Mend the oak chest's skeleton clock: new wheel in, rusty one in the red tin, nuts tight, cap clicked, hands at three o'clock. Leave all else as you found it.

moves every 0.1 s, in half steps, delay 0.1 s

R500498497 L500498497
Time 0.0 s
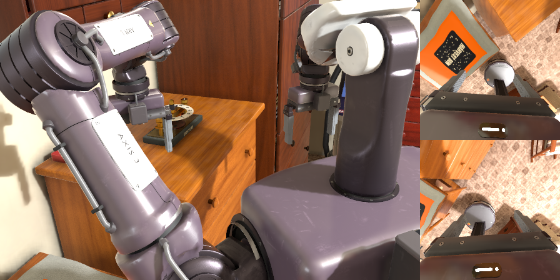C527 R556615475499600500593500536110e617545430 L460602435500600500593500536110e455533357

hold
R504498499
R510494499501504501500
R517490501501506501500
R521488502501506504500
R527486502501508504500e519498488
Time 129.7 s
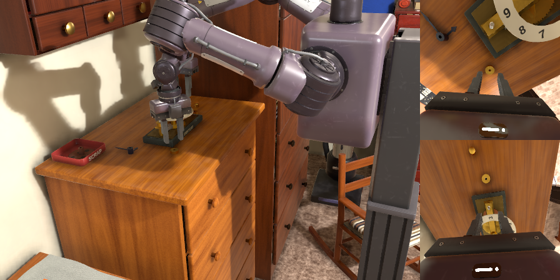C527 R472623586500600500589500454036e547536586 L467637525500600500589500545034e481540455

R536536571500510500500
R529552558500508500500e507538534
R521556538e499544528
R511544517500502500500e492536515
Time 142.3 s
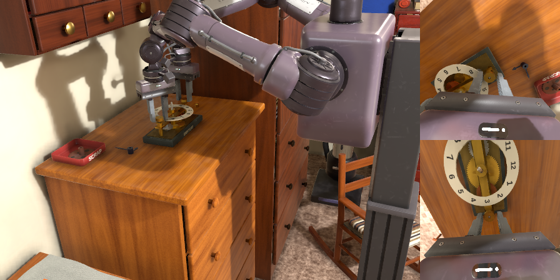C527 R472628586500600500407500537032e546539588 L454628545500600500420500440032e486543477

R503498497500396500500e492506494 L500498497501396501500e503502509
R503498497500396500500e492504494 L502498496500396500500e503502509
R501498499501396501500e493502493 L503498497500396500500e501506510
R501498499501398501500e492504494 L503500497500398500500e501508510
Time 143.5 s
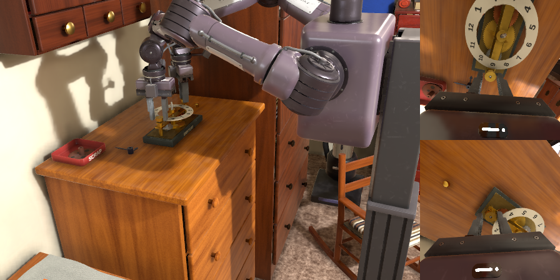C527 R472628586500600500540500408032e547538588 L454628545500600500599500487032e486543477

R503498497500400500500e492506494 L503498497500400500500e503504509
R503498497500432500500 L503498497500432500500
R503498497500472500500 L503498497500472500500
hold
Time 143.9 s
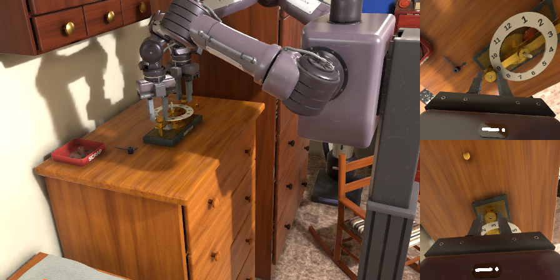C527 R472628586500600500585500447032e547538587 L454628545500600500590500544032e486543477

hold
R503498500500502500478 L503500497500502500478
hold
hold
hold
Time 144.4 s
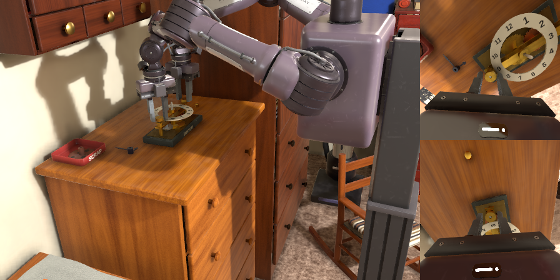C527 R472628586500600500585500447032e547538587 L454628545500600500589500545025e486543477

L500498497
hold
R501500499501502501500 L500498497501502501500
R501500499501536501500 L500498497501534501500
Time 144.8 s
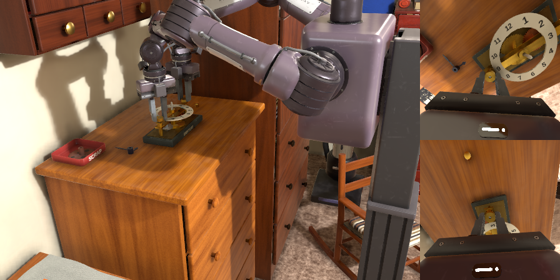C527 R472628586500600500585500447023e547538587 L455628545500600500589500545023e486543477

R500500500500578500500 L500498497500576500500
R500500500500598500500 L500498497500598500500e518478513
R500500500500602500500 L500498497500604500500
R500500500500604500500e491518503 L502498496499604501500e511490509
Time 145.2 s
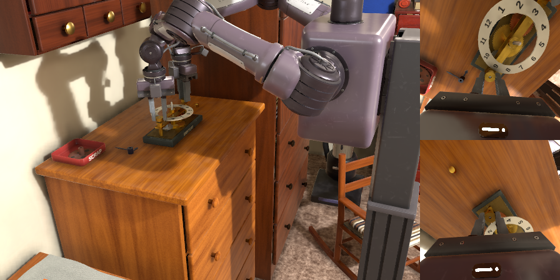C527 R472628586500600500551500414023e546541589 L455628545500600500600500499023e488540478

R500500500501606501500e493510498 L502498496499604501500e501504507
R500500503501606501500e494508497 L502498496500604500500e500506506
R500500503501604501500e492504494 L502498496500602500500e501504504
R500500503501604501500e493502493 L502498496500602500500e503502506
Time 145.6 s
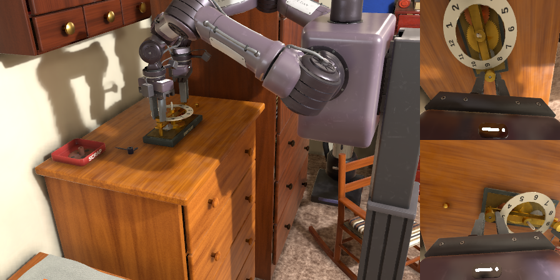C527 R472628586500600500476500403023e546543590 L454628545500600500570500428023e489539478

R500500503501606501500e492504494 L502498496500604500500e501504504
R500500503501606501500e492504494 L502498496500604500500e498506504
R501500504501604501500 L502498496500602500500e500504506
R501500504501604501500e492506494 L503500494500604500500e501502504
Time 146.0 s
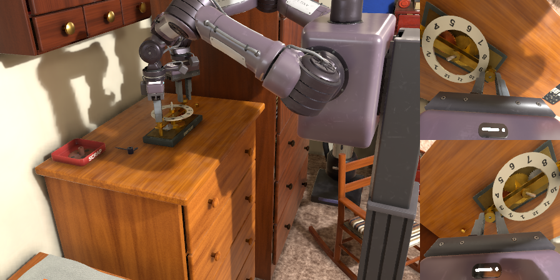C527 R472628585500600500414500448023e546543590 L454628545500600500499500400023e489539478

R501500504501606501500e492502491 L503500494500604500500e501504504
R501500504503606500500e492506494 L503500494500602500500e498508504
R501500504501606499500e492504494 L503500494500602500500e497508506
R503500506500604500500e493502493 L502500493500604500500e497506506
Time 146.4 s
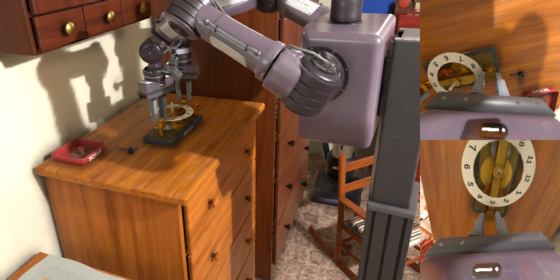C527 R472628585500600500403500524023e546543590 L454628545500600500429500430023e489538478

R504500504503604500500e493504493 L502500493500604500500e501504507
R504500504503606500500e493504493 L502500493500602500500e501504507
R504500504501606499500e493506496 L502500493499602501500e500506508
R504500504500604500500e492506494 L500500494499602501500e500506508
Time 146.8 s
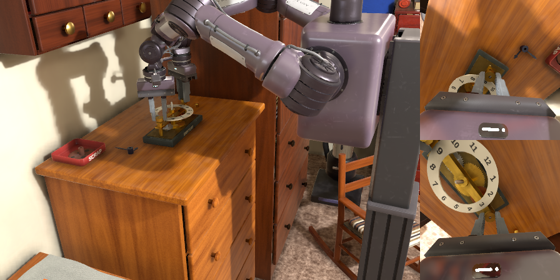C527 R472628586500600500448500586023e546543590 L455628545500600501400500501023e489538478

R506500503500606500500e493506496 L500500494499604501500e503504509
R504500502500606500500e492506494 L500500494499604501500e503504509
R504500502500602500500 L500500494499600501500
R504500502500570500500 L500500494499568501500
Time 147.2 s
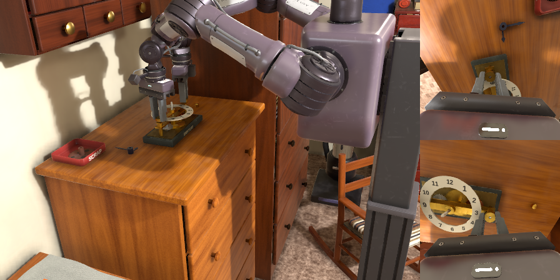C527 R472628586500600500524500597023e546543590 L455628545500600500430500572023e489538478

R504500502500528500500 L500500494499526501500
hold
hold
R503498497 L503498497500500500500
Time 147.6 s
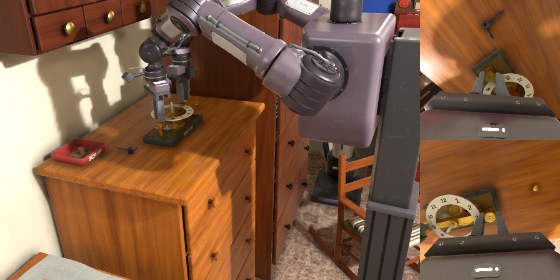C527 R472628586500600500553500585023e546545591 L455628545500600500455500590023e490536479

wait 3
R503498497500500500510 L503498497500498500510
R503498497500500500509 L503498497500500500509
L503498497500500500500
hold
hold
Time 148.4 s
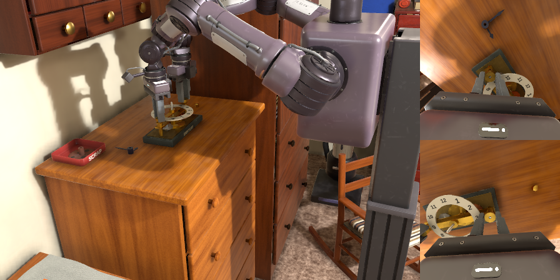C527 R472628586500600500553500585033e546545591 L455628545500600500456500590023e490536478

hold
R501500499500490500500 L500500497500490500500
R503500500500452500500e494482481 L500500497499452501500
R504500502501416499500 L500500494499414501500
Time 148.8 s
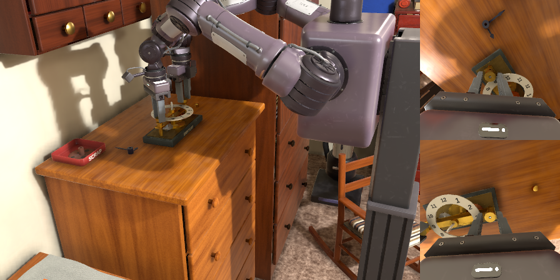C527 R472628586500600500550500586032e546545591 L455628545500600500453500588032e490536478

R504498499501400499500 L500500494500398500500
R503498497500396500500 L502500496501396501500
R503500497500396500500 L503498497501396501500
R504498499500396500500e495500494 L503498497500396500500e494518505
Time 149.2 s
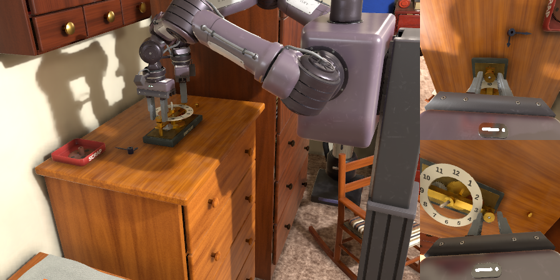C527 R472628586500600500482500598032e546540588 L454628545500600500407500536032e487541478

R504498499500398500500e494510500 L503500497500398500500e501510510
R503500500500398500500 L501498499500398500500e503508509
R503500497500396500500e493504493 L504498499500396500500e503506509
R502496496500396500500e493508498 L503498497500396500500e503504509
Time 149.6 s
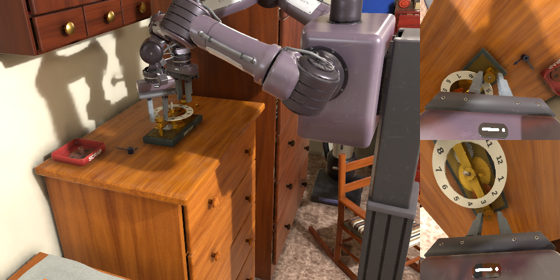C527 R472628586500600500418500557032e547539587 L454628545500600500408500460032e486543477

R501498499500396500500e493508498 L503498497500396500500e501504507
R501500499500396500500e493506496 L503500497500396500500e503504509
R503500497500396500500e493508496 L503500497500396500500e501506507
R503498497500396500500 L503498497500398500500e501508507
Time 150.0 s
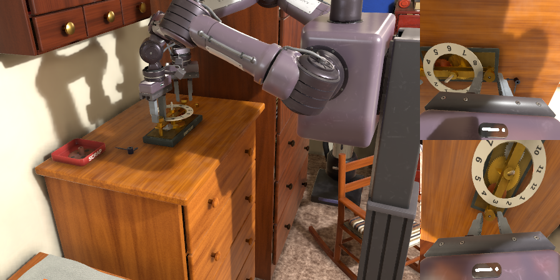C527 R472628586500600500402500482032e546539588 L454628545500600500464500407032e486543477

R504498499501398501500e493502493 L503498497500398500500e503504509
R504498499501398501500e493508498 L502498496500396500500e504502510
R504498499500396500500e490510498 L501498499499396501500e503508509
R501498499500396500500e490508495 L501500499499396501500e501506510
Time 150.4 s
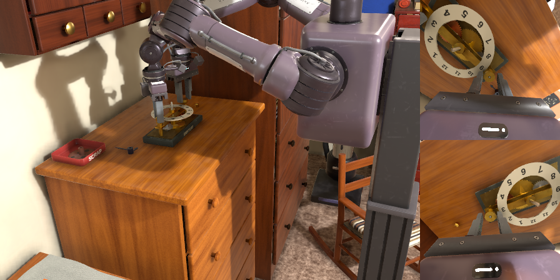C527 R472628586500600500442500418032e547538588 L454628545500600500540500408032e486543477

R501500499500396500500e492506494 L503500497500396500500e503502509
R503500497500396500500e492508494 L503498497500396500500e500506506
R503498497500396500500e493508496 L503498497500396500500e501508507
R503498497500398500500 L503500497500396500500e503504509
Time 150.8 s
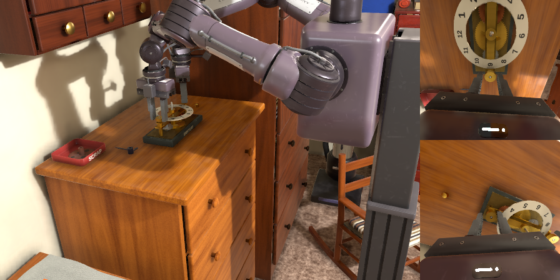C527 R472628586500600500518500402032e547539588 L454628545500600500593500464032e486543477

R503498497500398500500e493504493 L503500497500398500500e503502509
R503498497501406501500e492510497 L503498497500408500500e503504509
R503500500500444500500 L503498497500444500500
hold
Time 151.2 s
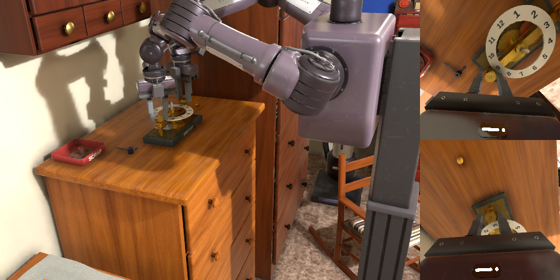C527 R472628586500600500580500440032e547539588 L454628545500600500593500537032e486543477

R501498499500498500500
L502500496500500500500
R503498497500500500478 L502500496500500500478
hold
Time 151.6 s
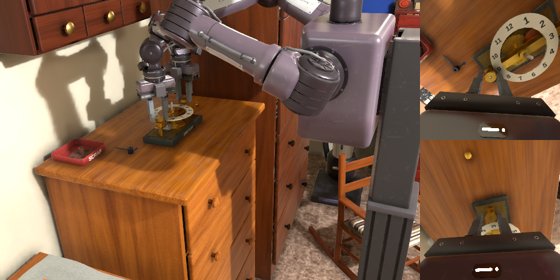C527 R472628586500600500585500447032e547538587 L454628545500600500589500545032e486543477

L503498497
hold
hold
hold
R501498501501510501500 L500498497501510501500
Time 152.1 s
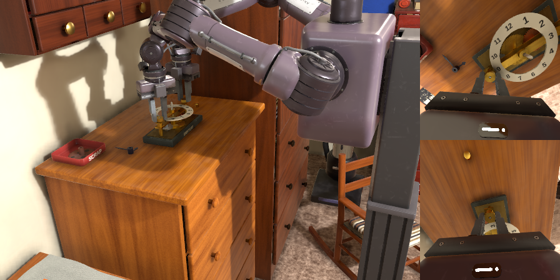C527 R472628586500600500585499447023e546538587 L455628545500600500589500545023e486544477

R501498501501548501500 L500498497501548501500
R500498500501586501500 L500498497500584500500e514484512
R500498500501602501500 L500498497499600501500
R500498500501606501500 L502498496499604501500
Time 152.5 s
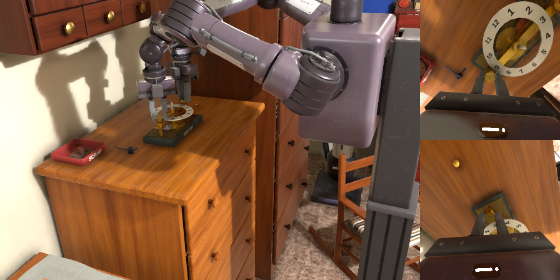C527 R472628586500600500563500422023e546541589 L455628545500600500599500513023e487541478

R500498500501606501500e493516501 L502498496500606500500e507494507
R500498500501606501500e493504493 L502498496500604500500e503502506
R500498500501606501500 L502498496500604500500e501506507
R501498501501606501500e492504494 L502498496500604500500e500506506
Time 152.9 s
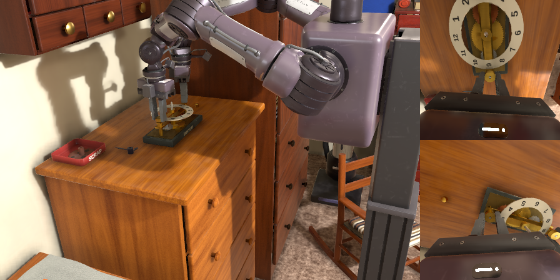C527 R472628586500600500490500401023e546543590 L454629545500600500579500439023e489539478

R501498501501604501500e492500491 L502498496500602500500e501504504
R501498501500604500500e490504493 L502498496500602500500e503502506
R500498503500606500500e490506493 L503498494500604500500e501504504
R500498503503606500500e492508494 L503498494500604500500e500504503
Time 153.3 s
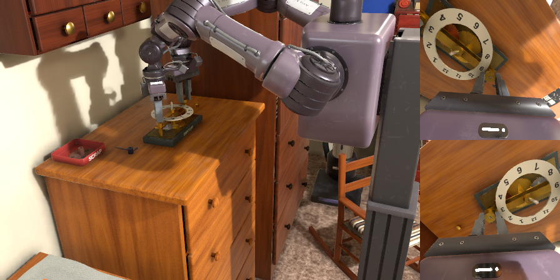C527 R472628585500600500423500437023e546543590 L454629545500600500513500401023e489538478

R503498503503606500500e492504494 L503498494500604500500e498508504
R503498503501606501500e493500493 L503498494500604500500e498506504
R503498503503606500500e493504493 L503498494500602500500e500504506
R503498503503606500500e490504493 L502498493500602500500e500504506
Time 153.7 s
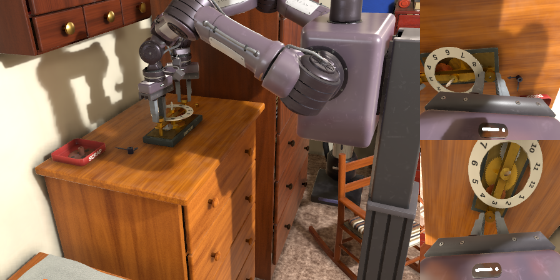C527 R472628585500600500400500510023e546543591 L454629545500600500439500421023e489539478

R503498503500606500500e492506494 L502498493500604500500e500506506
R503498503500606500500e492506494 L502498493500604500500e501506507
R503500503501606499500e493504493 L502498493500604500500e501504507
R504500502501606499500e492506494 L502500493500604500500e501504507
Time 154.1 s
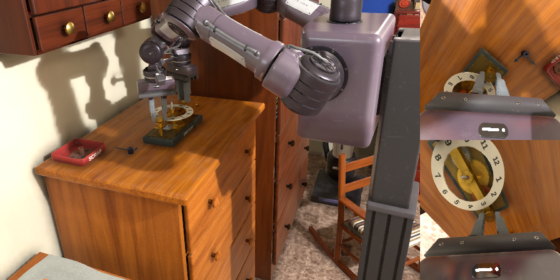C527 R472628586500600500437500577023e546544591 L455629545500600500401500487023e489538478

R504500502501606499500e492506494 L502500493500602500500e501506507
R504500502501606499500e493502493 L502500493500602500500e498510507
R504500502500606500500e492506494 L500500494500604500500
R504500502500596500500 L500500494500594500500
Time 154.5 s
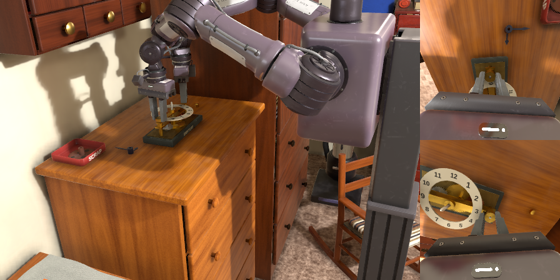C527 R472628586500600500510500599023e546543590 L455629545500600500421500561023e489538478

R504500502500558500500 L500500494499556501500
hold
hold
R504500499500502500500 L503498497500500500500
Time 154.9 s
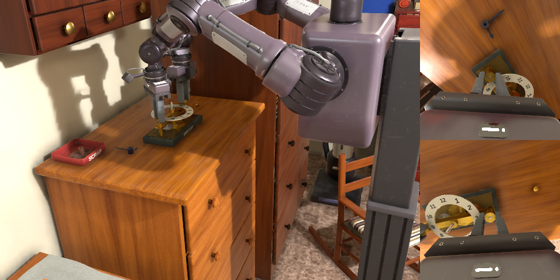C527 R472628586500600500552500585023e546545591 L455629545500600500455500589023e490536478

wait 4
R504500499500500500510 L503498497500500500510
R504500499500500500509 L503498497500500500509
hold
hold
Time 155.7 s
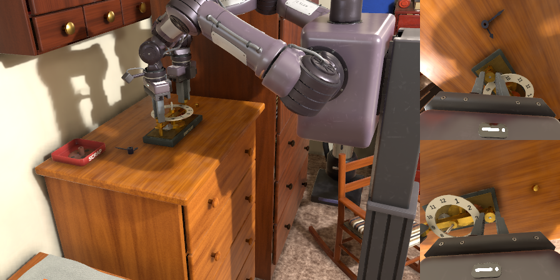C527 R472628586500600500553500585023e546545591 L455629545500600500456500590023e491536478

hold
hold
R501498499500480500500 L500500497500478500500
R501498499500440500500 L499500496499438501500
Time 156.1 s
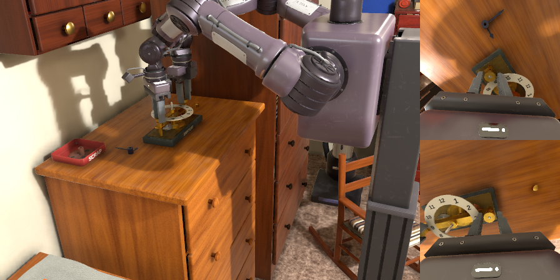C527 R472629586500600500553500585032e546545591 L455629545500600500456500590032e491536478

R503498497500408500500 L500500494499408501500
R502498496500398500500e494480479 L502498496500398500500
R503496497503396500500 L503500497500396500500
R503496497503396500500 L502498496500396500500
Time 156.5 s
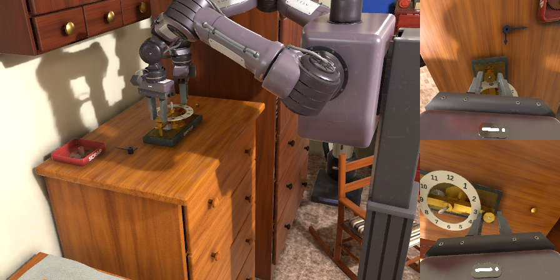C527 R472629586500600500496500600032e546542589 L455629545500600500413500549032e488540478

R503498497500396500500e492496488 L503498497501396501500e493520504
R501500499500396500500e492506494 L503500497501398501500e497510506
R503500500500398500500 L503500497500398500500e501506507
R504498499500398500500e492504494 L503498497500396500500e503504509
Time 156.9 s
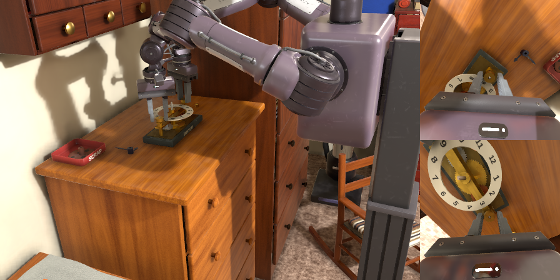C527 R472628586500600500426500568032e547539588 L454629544500600500404500473032e486543477

R503498497500396500500e492510497 L503498497500396500500e503504509
R501498499500396500500e492510497 L503498497500396500500e503506509
R503498497500396500500e490508495 L501498499500396500500e504504510
R503500497500398500500e492506494 L501500499500398500500e503506509
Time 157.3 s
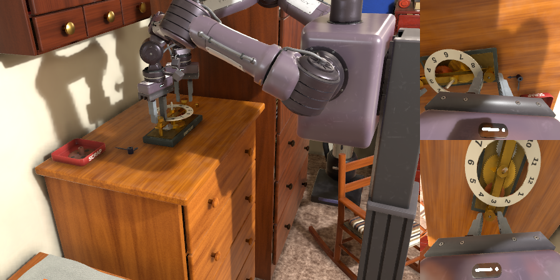C527 R472628586500600500400500496032e547539588 L454629544500600500452500412032e486543477

R503500497500398500500e492506497 L503498497500398500500e501506507
R503498497501396501500e492504494 L503498497500396500500e501504507
R503498500501396501500e493502493 L503500497500396500500e503502509
R504498499500396500500e492506494 L503500497500396500500e503506509
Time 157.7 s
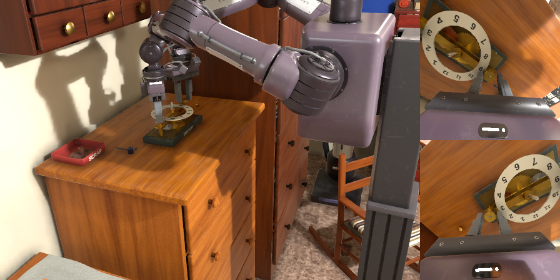C527 R472629586500600500432500427032e547539588 L454629545500600500527500404032e486543477

R503498497500396500500e490510495 L503498497499396501500e503506509
R501500499500396500500e490508495 L503498497500396500500e503504509
R501498499500396500500e492506494 L503500497500396500500
R503498497500396500500e493506496 L502498496500396500500e501508507
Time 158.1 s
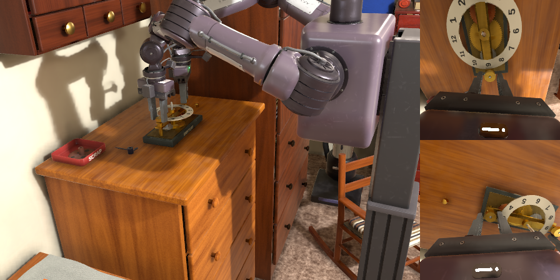C527 R472629586500600500504500400032e547539588 L454629545500600500587500451032e486543477

R503498497500398500500e492508497 L502500496500396500500e505500509
R503498497500398500500 L503498497500398500500e504500510
R504500499500416500500e493502493 L504498499500418500500e504502510
R503498497501456501500 L503498497500456500500
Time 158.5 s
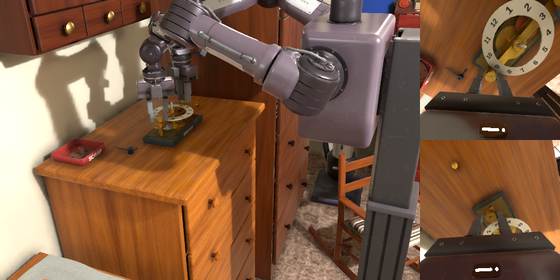C527 R472628586500600500573500432032e547538587 L454629545500600500596500527032e486543477

hold
hold
L503500497
R503500500500500500478 L503500497500500500478
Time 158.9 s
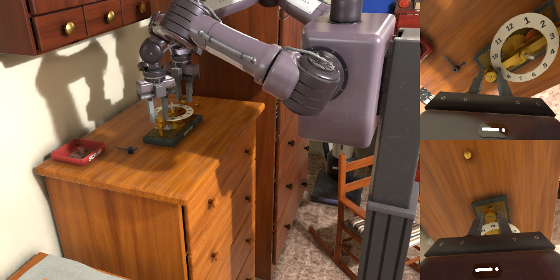C527 R472628586499600500585501447032e547538588 L454629545500600500589500545032e486543477

hold
hold
R503498497
hold
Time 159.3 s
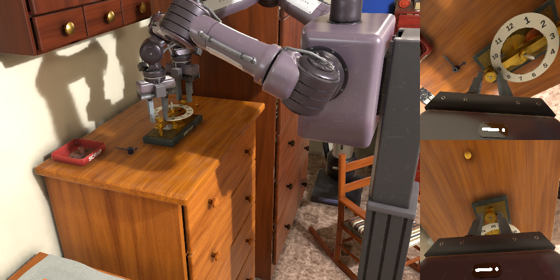C527 R472629586500600500585500447026e547538588 L454629545500600500589500546028e486543477

hold
hold
hold
R501498499500520500500 L500498497501520501500
R501498499500560500500 L500498497500560500500
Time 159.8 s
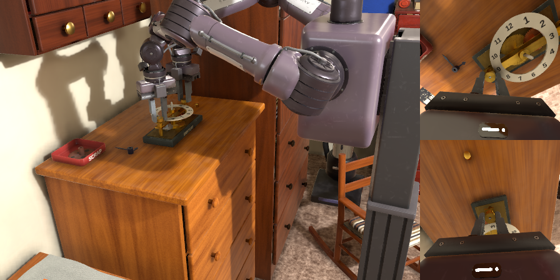C527 R472629586500600500584500446023e547539588 L455629545500600500590500544023e486543477

R501498499500590500500 L500498497500590500500e515482510
R500498500500602500500 L500498497500602500500
R500498500500604500500 L502498496500602500500
R500498500500604500500e490514498 L503498497500602500500e503502506
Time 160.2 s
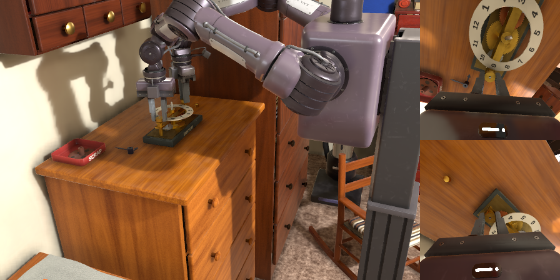C527 R472629586500600500533500406023e546542590 L455629545500600500598500478023e488539478

R499498501501604501500e493502493 L503498497500602500500e496510504
R499498501501604501500 L503498497500602500500e500506506
R500498503501604501500e492506494 L503498497500602500500e503502506
R500498503501604501500e493502493 L503498497500602500500e501504504
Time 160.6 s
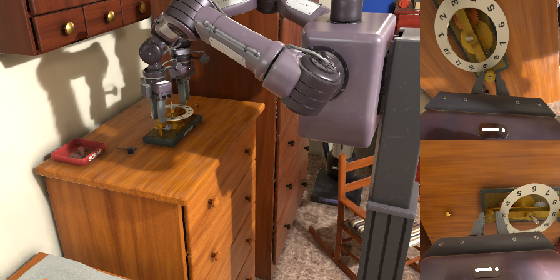C527 R472629586500600500458500409023e546544591 L454629545500600500555500416023e489539478

R500498503501604501500e493502493 L503498497500602500500e500506506
R500498503501604501500e492500491 L503498494500602500500e501504504
R501498504503604500500e492502491 L503498494500602500500e501502504
R501498504503602500500e492506494 L503498494500602500500e500504506
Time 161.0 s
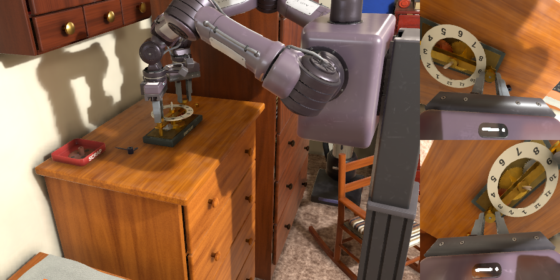C527 R472629585500600499406500465023e546544590 L454629545500600500481500402023e489539478

R501498504503604500500e492504494 L503498494500602500500e500506506
R503498506503604500500e492506494 L503498494500602500500e501506507
R503498506501604499500e493504493 L503498494500602500500e501504507
R504498504501604499500e493504493 L503498494500602500500e501504507
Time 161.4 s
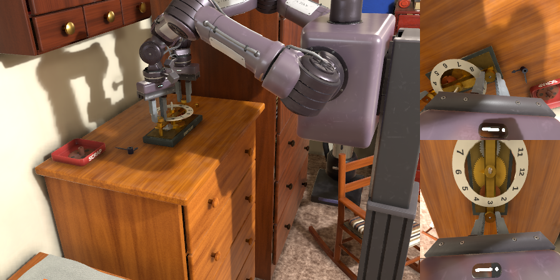C527 R472629585500600500408500540023e546544591 L454629545500600500418500443023e489539478

R504498504503604500500e492504494 L502498493500602500500e501506507
R504498504501604499500e493502493 L502498493500602500500e501506507
R504498504501604499500e492504494 L502498493500600500500e503504509
R506498503501604499500e492504494 L502498493500600500500e500506508
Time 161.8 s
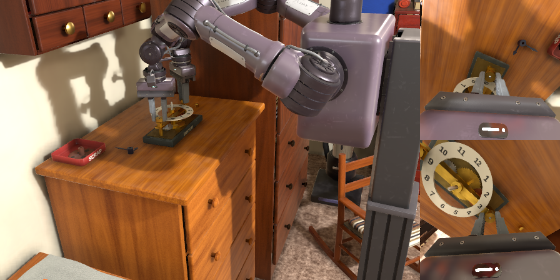C527 R471629586500600500462500593023e546544590 L455629545500600500401500517023e489538478

R506498503501604499500e492504494 L500498494499602501500e498510507
R506498503500604500500e492506494 L500498494499602501500
R506498500500586500500 L500498494499584501500
R506498500501548499500 L500498494499544501500
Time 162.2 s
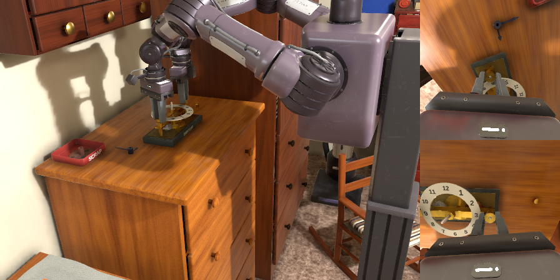C527 R472629586500600500535500594023e546544591 L455629545500600500439500579023e489538478

L500498494500514500500
hold
hold
L503498497500500500500
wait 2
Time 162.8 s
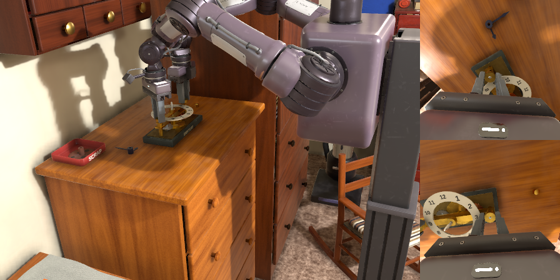C527 R472629586500600500546500589024e546545591 L455629545500600500448500585023e490537478

hold
R504498502501502501510 L503498497500500500511
hold
hold
hold
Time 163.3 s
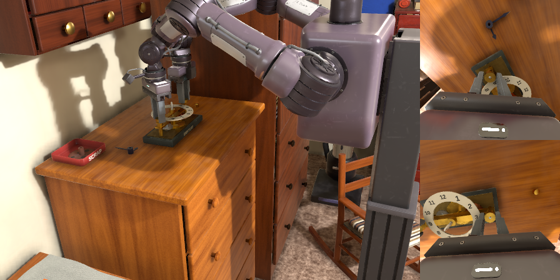C527 R472629586500600500546500589026e546545591 L455629545500600500448500585034e490537478

R503498497500502500500
R503500497
R503496497 L502494496
R503480497e493486484 L500482494
